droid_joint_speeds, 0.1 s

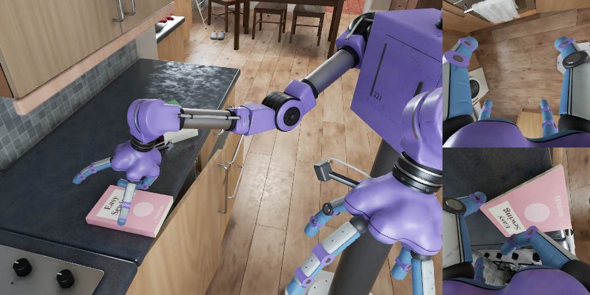R joints 57 -18 49 17 -107 -35, 825 -76 69, 33 -6 -94, 18 98 0, 167, tips 0 -93 179, -27 0 134, 0 94 179, -139 0 161. L joints 10 116 131 -105 85 -67, 461 412 273, 30 11 -95, 14 -99 -7, 195, tips 0 110 179, 110 0 179, 0 -110 179, -110 0 179. Camera 729 654 740, -19 -78 -59, -97 23 0

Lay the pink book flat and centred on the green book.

[0.03, 0.01, -0.08, -0.02, 0.06, -0.01, 0.14, 0.000, 0.000, 0.000, 0.007, 0.000, -0.018, 0.000, 0.000, 0.000, 0.000, 0.000, 0.000, 0.00, 0.01, 0.00, 0.00, -0.01, 0.00, 0.00, 0.000, 0.000, 0.000, 0.000, 0.000, 0.000, 0.000, 0.000, 0.000, 0.000, 0.000, 0.000]
